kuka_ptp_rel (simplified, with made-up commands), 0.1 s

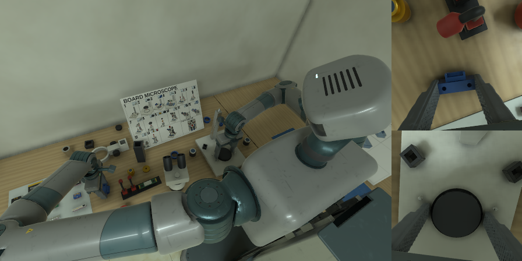R joints 68 32 -98 132 -117 88 -77, 385 -102 39, 0 0 -100, -2 -100 0, 92. L joints 76 77 -105 107 78 -64 -71, 462 513 18, 0 0 -100, -97 25 0, 57. Torso joints 754. Base. Camera -17 361 909, 54 -35 -77, -46 -88 8

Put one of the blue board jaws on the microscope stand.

R: PTP_REL {A1 0.88, A2 -0.07, A3 0.68, A4 0.84, A5 1.30, A6 0.67, A7 0.56}
L: GRIP(47.2)
